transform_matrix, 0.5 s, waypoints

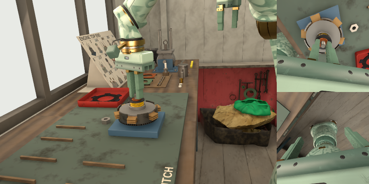R 407 -64 1023, 0 0 -100, 0 -100 0, 110. L 412 468 877, 0 0 -100, 100 -1 0, 18. Base. Camera -60 895 1081, 70 -65 -30, -69 -72 -7
right matrix: 1.000 0.000 -0.002 0.407 0.000 -1.000 0.000 -0.064 -0.002 0.000 -1.000 1.023; gripper: 0.110
left matrix: 0.012 1.000 -0.001 0.412 1.000 -0.012 0.004 0.468 0.004 -0.001 -1.000 0.877; gripper: 0.018
base: 0.000 0.000 0.000

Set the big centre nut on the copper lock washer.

right matrix: 1.000 0.000 -0.001 0.407 0.000 -1.000 0.000 -0.064 -0.001 0.000 -1.000 1.023
left matrix: 0.011 1.000 -0.002 0.425 1.000 -0.011 0.005 0.472 0.005 -0.002 -1.000 0.907; gripper: 0.026
